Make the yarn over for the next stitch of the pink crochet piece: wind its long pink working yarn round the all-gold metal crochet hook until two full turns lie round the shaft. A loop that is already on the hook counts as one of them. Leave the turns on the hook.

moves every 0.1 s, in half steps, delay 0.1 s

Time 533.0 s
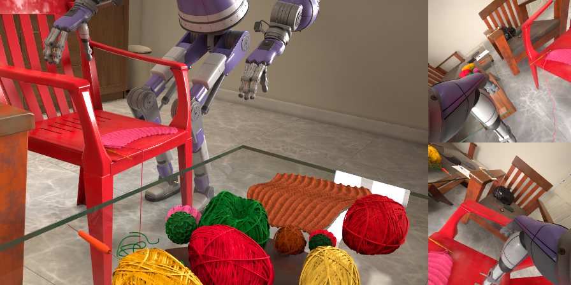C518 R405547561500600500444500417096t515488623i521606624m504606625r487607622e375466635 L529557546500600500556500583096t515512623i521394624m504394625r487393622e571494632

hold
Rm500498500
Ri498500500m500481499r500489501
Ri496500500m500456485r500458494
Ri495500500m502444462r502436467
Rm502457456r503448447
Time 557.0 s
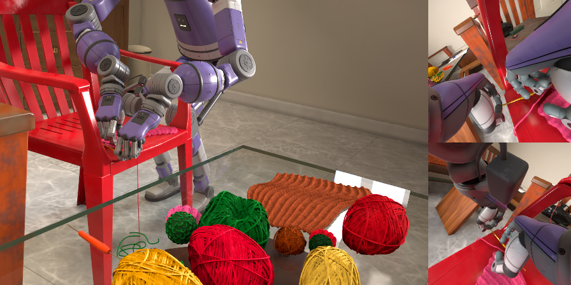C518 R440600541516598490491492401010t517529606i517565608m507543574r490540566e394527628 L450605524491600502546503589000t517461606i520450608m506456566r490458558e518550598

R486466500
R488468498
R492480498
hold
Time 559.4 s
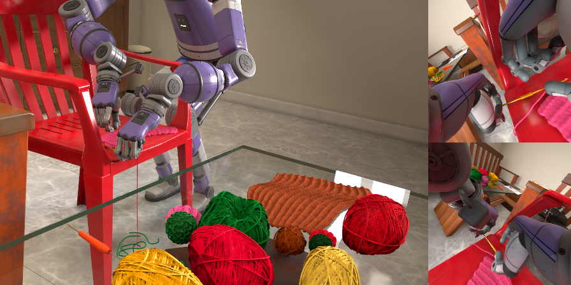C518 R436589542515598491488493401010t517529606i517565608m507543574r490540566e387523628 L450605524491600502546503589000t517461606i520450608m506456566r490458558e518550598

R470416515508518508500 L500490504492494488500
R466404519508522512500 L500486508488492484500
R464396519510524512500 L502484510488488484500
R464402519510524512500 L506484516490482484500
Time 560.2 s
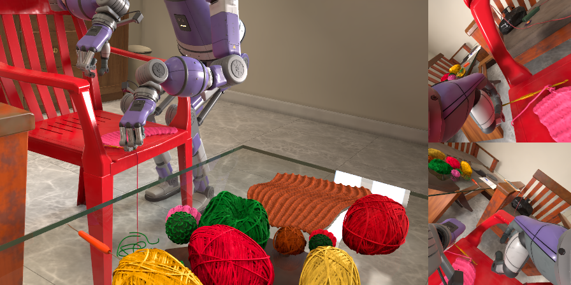C518 R423554548501600499462500408010t517529606i517565608m507543574r490540566e377505625 L454599530513599492522505597000t517461606i520450608m506456566r490458558e511556607

R496490502 L513496532504462494500m500500502r500501502
L511502534504460498500
L509506534506462500500m500500502e473506521
L507508534506464504500r500500501e484502510
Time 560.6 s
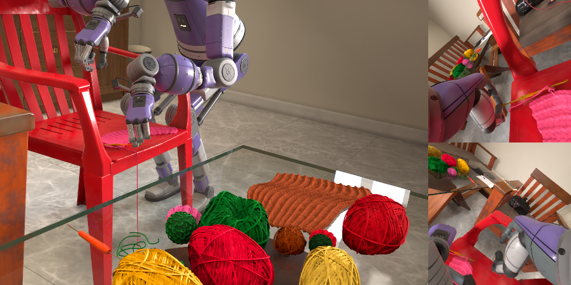C518 R422553549500600500461500408010t517529606i517565608m507543574r490540566e377504625 L456599537516599499495502600000t517461606i520450608m506456568r490459560e504558612

L505508528504470506500e498500502
L503510522504478506500e500502504
L502510514502486508500e500502508
L500512510502490510500e506502508
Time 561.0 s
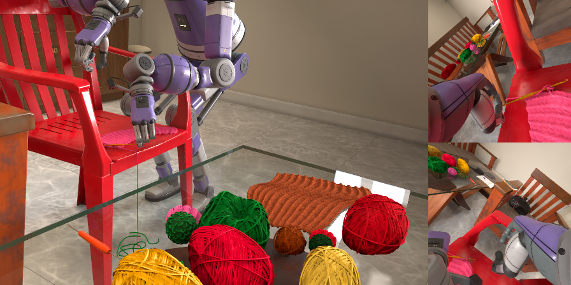C518 R422553549500600500461500408010t517529606i517565608m507543574r490540566e377504625 L457601542511599504478499598000t517461606i520450608m506456569r490459561e504558613

L500514506500492510500e512500504
L500516504500494510500
L502516504500496512500
L502512504m500500499r500500499
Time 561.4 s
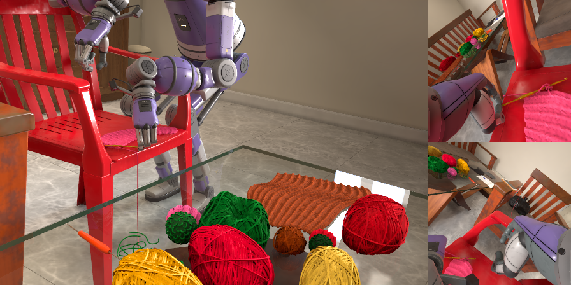C518 R422553549500600500461500408010t517529606i517565608m507543574r490540566e377504625 L457604543503600504474497596000t517461606i520450608m506456569r490459561e506558615

Lm500500498
Lr500499498
hold
Lt502497499i500503498r499500500
Lt501499500i500501500r500501501
Lt500501500i500499500
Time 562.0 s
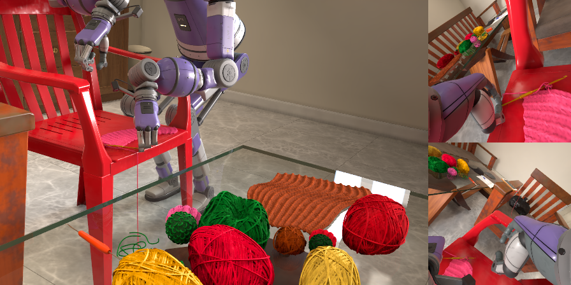C518 R422553549500600500461500408010t517529606i517565608m507543574r490540566e377504625 L457604543502600504474497596000t517461606i520450608m506456567r490458559e507559615

Lt500502500m500500501
Lt500503500i500498500
Lt500503500i500497501
Lt500506501i499491501m500500501r500500501
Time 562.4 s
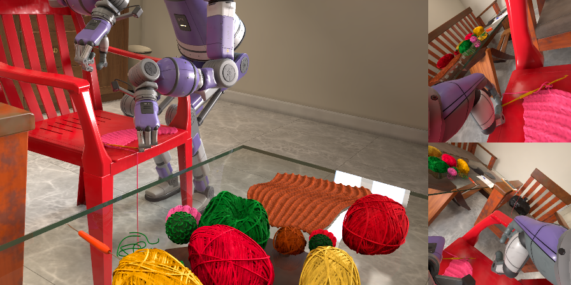C518 R422553549500600500461500408010t517529606i517565608m507543574r490540566e377504625 L457604543502600504474496596000t517463606i520449607m506456567r490459560e507559615

Lt501506501i499486501m500500504r500501503
Lt501504500i498486500m500501505r500501504
Lt501500500i497490500m500500505r500501504
L500498500i498498500m500500503r500500503
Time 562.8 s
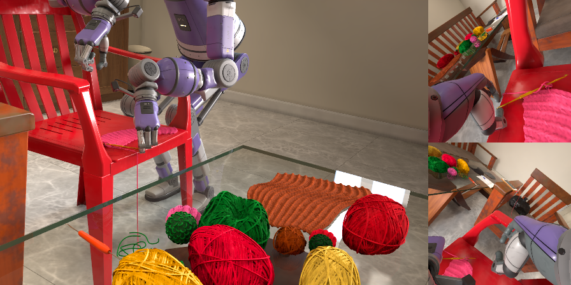C518 R422553549500600500461500408010t517529606i517565608m507543574r490540566e377504625 L457605543502600504474496596008t517469606i519435608m506457572r490460563e507559615

L508490500i499503500
L518480502m500500501
L530474499i501503500
L538470497500504500500i500502500
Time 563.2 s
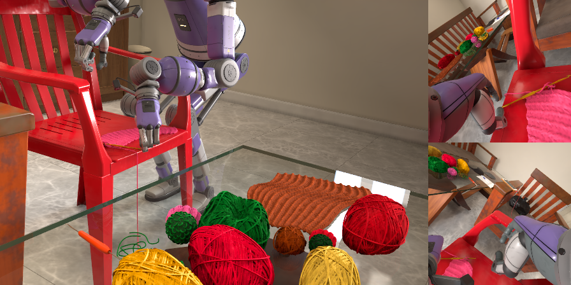C518 R422553549500600500461500408010t517529606i517565608m507543574r490540566e377504625 L459602543502600504474497596006t518468606i518436608m506456574r490460565e509558616

L552464491500510500500
L564460484500518500500
L570460480500526500500
L563468478500530500500
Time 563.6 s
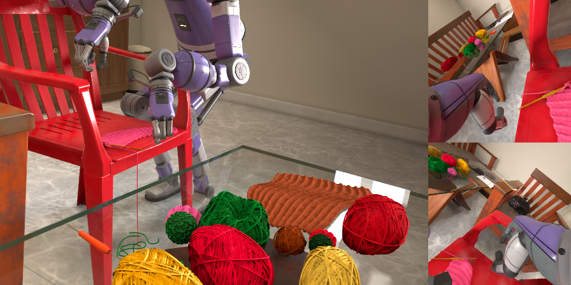C518 R422553549500600500461500408010t517529606i517565608m507543574r490540566e377504625 L470594541502600504483497598005t518467606i518438608m506456574r490460566e522555615

L548478481500526500500
L532486485500518500500
L516494492
L506498498
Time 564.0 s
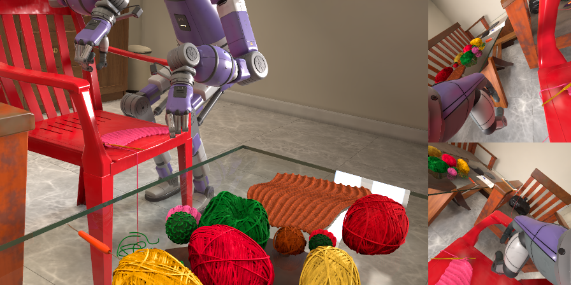C518 R422553549500600500461500408010t517529606i517565608m507543574r490540566e377504625 L479590537503600503499497600005t518467606i518438608m506456574r490460566e531552613

L502500500502500500500
hold
hold
hold
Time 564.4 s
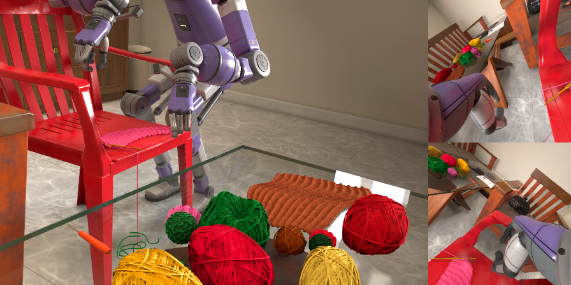C518 R422553549500600500461500408010t517529606i517565608m507543574r490540566e377504625 L480590537503600504499496600005t518467606i518438608m506456574r490460566e532551613

hold
hold
hold
hold
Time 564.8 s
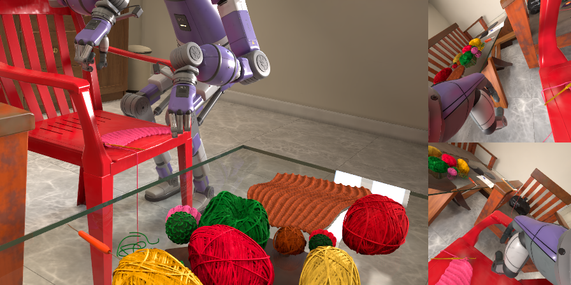C518 R422553549500600500461500408010t517529606i517565608m507543574r490540566e377504625 L480590537503600504499496600005t518467606i518438608m506456574r490460566e532551613

hold
hold
hold
hold
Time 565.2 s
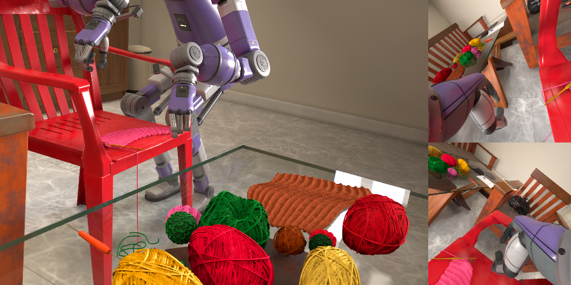C518 R422553549500600500461500408010t517529606i517565608m507543574r490540566e377504625 L480590537503600504499496600005t518467606i518438608m506456574r490460566e532551613

done
